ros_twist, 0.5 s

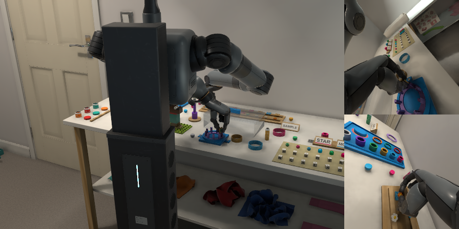R 626 -76 22, 0 0 -100, 72 69 0, 2, tips 17 32 108, 25 56 109, 6 45 64, -14 43 57. L 265 -213 60, 3 -9 -100, -1 100 -9, 0, tips 16 -34 124, 24 -54 125, 6 -45 64, -14 -43 56. Base. Camera -1179 -463 725, 88 29 -38, 30 -95 -3

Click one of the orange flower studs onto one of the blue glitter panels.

right_twist: {linear: {x: 0.001, y: 0.001, z: -0.040}, angular: {x: 0.00, y: 0.00, z: 0.00}}
right_gripper: {position: 0.000}
right_thumb: {thumb_x: 0.000, thumb_y: 0.002, thumb_z: 0.000}
right_index: {index_x: 0.000, index_y: -0.002, index_z: -0.002}
right_middle: {middle_x: 0.000, middle_y: 0.000, middle_z: 0.000}
right_ring: {ring_x: 0.000, ring_y: 0.000, ring_z: 0.000}
left_twist: {linear: {x: 0.000, y: 0.000, z: 0.000}, angular: {x: 0.00, y: 0.00, z: 0.00}}
left_gripper: {position: 0.000}
left_thumb: {thumb_x: 0.003, thumb_y: 0.000, thumb_z: 0.000}
left_index: {index_x: 0.000, index_y: 0.000, index_z: 0.000}
left_middle: {middle_x: 0.000, middle_y: 0.000, middle_z: 0.000}
left_ring: {ring_x: 0.000, ring_y: 0.000, ring_z: 0.000}
cmd_vel: {linear: {x: 0.000, y: 0.000}, angular: {z: 0.000}}
